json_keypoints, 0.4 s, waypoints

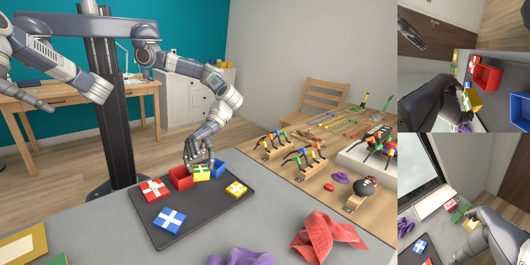R 581 -87 273, 24 62 -75, 72 -63 -29, 96, tips 15 -12 123, 21 106 124, 4 106 125, -13 107 122, -28 104 102. L 595 299 99, 57 -5 -82, 8 100 -1, 30, tips 15 -15 125, 15 -76 125, 6 -44 67, -10 -41 60, -21 -41 54. Base. Camera 1029 140 451, -84 29 -45, 31 95 4
{"right": {"points": [553.1, -162.1, 362.3, 539.4, -51.2, 289.7, 623.3, -123.7, 255.8], "thumb": [14.9, -12.0, 123.1], "index": [21.1, 105.6, 124.2], "middle": [3.9, 106.3, 125.3], "ring": [-12.5, 106.7, 121.6], "little": [-28.1, 104.3, 102.2]}, "left": {"points": [526.1, 304.8, 196.8, 596.7, 323.8, 98.4, 592.9, 274.1, 98.7], "thumb": [15.1, -15.0, 124.6], "index": [15.1, -75.9, 125.4], "middle": [6.4, -43.7, 67.3], "ring": [-9.6, -40.6, 60.3], "little": [-21.4, -40.5, 54.3]}, "base": [0.0, 0.0, 0.000]}

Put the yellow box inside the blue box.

{"right": {"points": [553.3, -162.2, 361.9, 539.8, -51.3, 289.2, 623.6, -123.9, 255.3]}, "left": {"points": [496.1, 319.3, 201.2, 559.4, 351.0, 102.7, 567.1, 316.7, 102.8], "thumb": [15.1, -20.9, 124.2], "index": [15.5, -70.2, 124.8], "middle": [6.4, -43.7, 67.2], "ring": [-10.5, -41.4, 59.5], "little": [-21.4, -40.4, 53.4]}, "base": [-0.2, 0.0, 0.000]}
